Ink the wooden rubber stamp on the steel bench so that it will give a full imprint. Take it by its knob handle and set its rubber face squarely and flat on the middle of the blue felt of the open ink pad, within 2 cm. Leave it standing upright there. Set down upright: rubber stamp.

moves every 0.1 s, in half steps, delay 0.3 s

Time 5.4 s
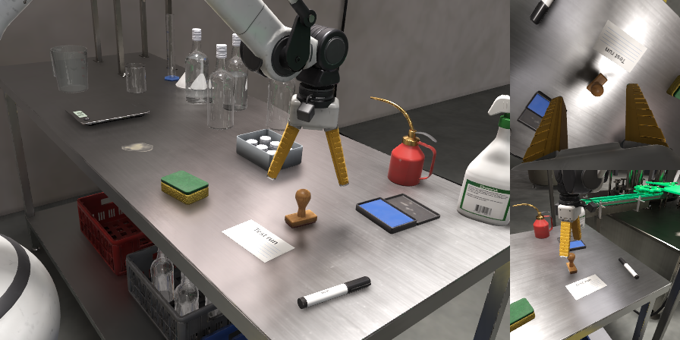C525 R530608466500600500401500512111e458484415

R500500500
R500502500500500500460
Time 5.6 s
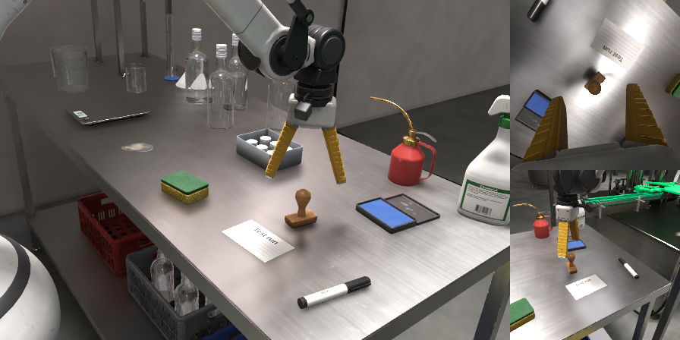C525 R530608468500600500401500512111e457484416

R501514498500500500460
R500526496500500500460
R500536496500500500460
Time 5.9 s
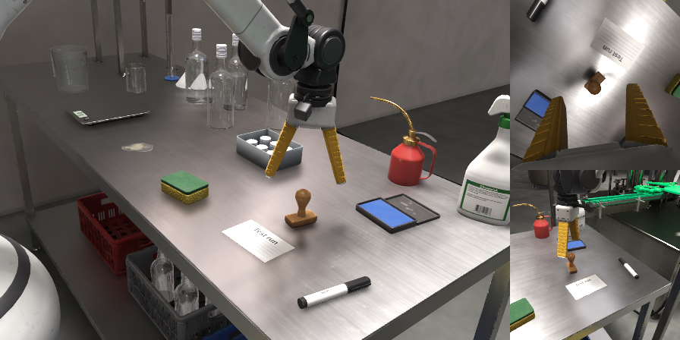C525 R529608468500600500401500512111e457484416

R501540498501500503473
R500534500
